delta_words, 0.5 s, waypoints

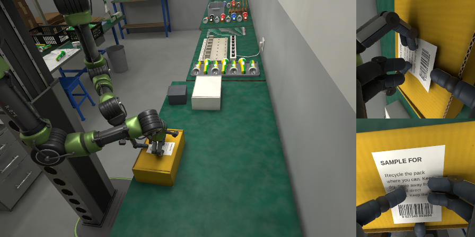R -150 710 668, -5 100 2, -22 1 -98, 26, tips 0 -20 125, 12 23 127, -12 22 128. L -194 682 678, 78 60 -17, -58 80 14, 31, tips 0 27 129, 12 -21 130, -12 -21 130. Base. Camera 796, -7 63 78, 99 11 0

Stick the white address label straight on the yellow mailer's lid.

R left 2 down 10 near 1 tipleft 1 open 10t500493504i500503504m500503502 L left 19 up 3 away 4 tipaway 0 close 5t500495500i500499500m500500500 B500500500
